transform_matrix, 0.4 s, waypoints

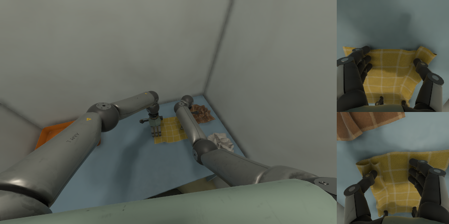R 619 -177 819, 1 1 -100, -100 -5 -1, 73, tips 0 -46 145, 23 45 147, 0 45 146, -23 45 147. L 595 26 818, 0 0 -100, 100 5 0, 100, tips 0 59 145, 23 -58 147, 0 -59 147, -23 -58 147. Base. Head -7 52. Camera 130 -9 1590, 61 -7 -79, -12 -99 0
right matrix: 0.051 -0.999 0.011 0.619 -0.999 -0.051 0.015 -0.177 -0.014 -0.011 -1.000 0.819; gripper: 0.073; thumb: 0.000 -0.046 0.145; index: 0.023 0.045 0.147; middle: 0.000 0.045 0.146; ring: -0.023 0.045 0.147
left matrix: -0.046 0.999 0.004 0.595 0.999 0.046 0.003 0.026 0.002 0.004 -1.000 0.818; gripper: 0.100; thumb: 0.000 0.059 0.145; index: 0.023 -0.058 0.147; middle: 0.000 -0.059 0.147; ring: -0.023 -0.058 0.147
base: 0.000 0.000 0.000
head: -0.120 0.902

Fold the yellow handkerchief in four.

right matrix: 0.050 -0.999 0.011 0.624 -0.998 -0.050 0.023 -0.177 -0.023 -0.012 -1.000 0.817; gripper: 0.084; thumb: 0.000 -0.052 0.145; index: 0.023 0.049 0.147; middle: 0.000 0.050 0.146; ring: -0.023 0.049 0.147
left matrix: -0.046 0.999 0.008 0.599 0.999 0.046 0.003 0.025 0.002 0.009 -1.000 0.816; gripper: 0.110; thumb: 0.000 0.064 0.145; index: 0.023 -0.063 0.146; middle: 0.000 -0.062 0.146; ring: -0.023 -0.063 0.146
head: -0.117 0.901
